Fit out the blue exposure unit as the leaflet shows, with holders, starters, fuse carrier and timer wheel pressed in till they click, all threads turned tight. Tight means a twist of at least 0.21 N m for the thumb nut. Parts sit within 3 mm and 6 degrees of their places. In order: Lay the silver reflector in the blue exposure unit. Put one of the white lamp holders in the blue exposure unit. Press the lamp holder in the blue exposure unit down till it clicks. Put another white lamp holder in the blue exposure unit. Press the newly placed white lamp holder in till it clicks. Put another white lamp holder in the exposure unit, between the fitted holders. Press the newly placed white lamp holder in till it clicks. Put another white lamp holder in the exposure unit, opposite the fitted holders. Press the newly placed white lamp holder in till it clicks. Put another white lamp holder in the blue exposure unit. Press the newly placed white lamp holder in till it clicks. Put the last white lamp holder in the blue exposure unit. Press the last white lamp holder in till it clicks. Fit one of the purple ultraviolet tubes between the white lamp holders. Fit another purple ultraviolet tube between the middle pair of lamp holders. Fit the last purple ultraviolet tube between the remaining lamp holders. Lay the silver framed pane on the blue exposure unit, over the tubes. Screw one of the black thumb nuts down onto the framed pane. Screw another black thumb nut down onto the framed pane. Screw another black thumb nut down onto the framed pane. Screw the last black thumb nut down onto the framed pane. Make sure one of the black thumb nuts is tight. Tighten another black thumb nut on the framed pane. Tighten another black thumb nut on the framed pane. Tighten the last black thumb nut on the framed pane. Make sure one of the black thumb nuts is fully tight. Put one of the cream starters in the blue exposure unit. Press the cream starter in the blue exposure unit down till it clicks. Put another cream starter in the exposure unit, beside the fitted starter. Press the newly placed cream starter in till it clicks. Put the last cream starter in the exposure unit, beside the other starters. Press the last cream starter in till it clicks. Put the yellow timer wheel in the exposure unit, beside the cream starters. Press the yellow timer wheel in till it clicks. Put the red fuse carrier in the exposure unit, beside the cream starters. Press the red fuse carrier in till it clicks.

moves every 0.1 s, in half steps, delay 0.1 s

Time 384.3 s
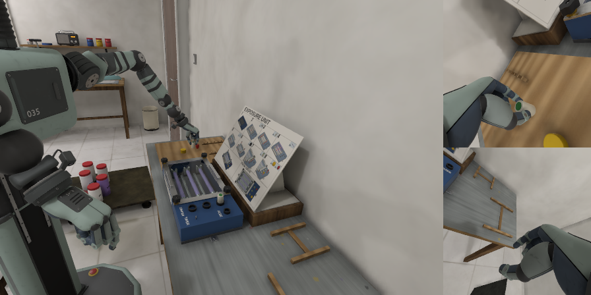C524 R448582325501600500598499481023t513515605i513564606m506537563r492534555e384498287 L465626540500600502401501490006t513473604i513445605m505463557r492466550e402520525

Lr500499498
L496496493m500500498r500499498
L492480457
L489462418
